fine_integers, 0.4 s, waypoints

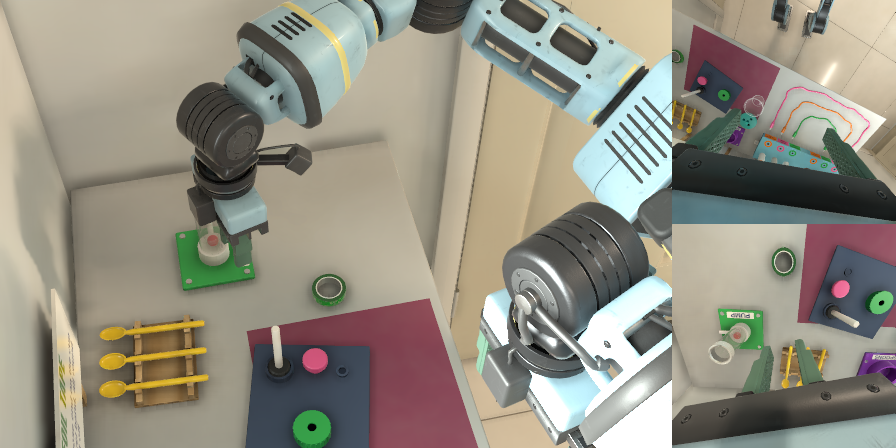R 544 -450 147, 1 0 -100, -6 100 0, 30. L 432 -17 367, 0 0 -100, 0 100 0, 110. Base. Camera 724 257 1087, -25 -57 -78, -91 41 -1
54396,-45023,14666,-975,31316,-15,3032,43202,-1722,36670,24,-31412,5,11000,0,0,0

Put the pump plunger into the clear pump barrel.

53892,-34476,12771,-986,31390,253,3032,43204,-1724,36671,23,-31415,11,11000,-11,1,0
